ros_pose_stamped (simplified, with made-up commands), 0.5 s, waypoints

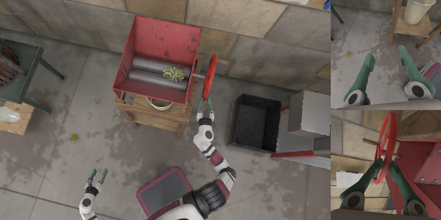R 445 -483 785, 80 -57 -19, 57 82 -2, 17. L 437 246 569, 62 -51 -59, -46 -85 25, 60. Camera 268 -125 1916, 21 -12 -97, -52 -85 -1
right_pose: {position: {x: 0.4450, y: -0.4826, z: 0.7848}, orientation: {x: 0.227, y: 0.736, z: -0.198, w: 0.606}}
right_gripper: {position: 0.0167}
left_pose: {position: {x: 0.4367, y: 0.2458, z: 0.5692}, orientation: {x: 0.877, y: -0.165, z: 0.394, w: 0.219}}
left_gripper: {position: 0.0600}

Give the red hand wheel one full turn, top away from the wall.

right_pose: {position: {x: 0.4568, y: -0.4918, z: 0.7345}, orientation: {x: 0.201, y: 0.694, z: -0.235, w: 0.650}}
right_gripper: {position: 0.0079}
left_pose: {position: {x: 0.4392, y: 0.2443, z: 0.5679}, orientation: {x: 0.879, y: -0.165, z: 0.391, w: 0.218}}
